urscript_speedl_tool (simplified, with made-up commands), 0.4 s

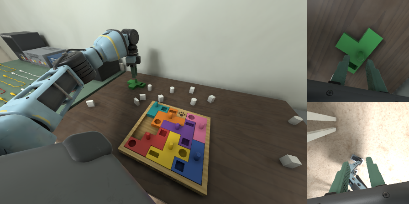R 394 260 -401, -1 100 1, -3 1 -100, 33. L -120 294 613, 0 100 -2, 11 2 99, 33. Base. Head 40 40. Camera 371, 0 65 76, 100 0 0

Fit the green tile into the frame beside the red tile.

right: speedl(in_tool([0.000, 0.000, 0.000, 0.00, 0.00, 0.00]), a=5)
right: rq_move(179)
left: speedl(in_tool([0.003, 0.011, 0.020, 0.01, 0.02, 0.02]), a=5)
left: rq_move(179)
set_base([0.000, 0.000, 0.000])
set_head([0.00, 0.00])
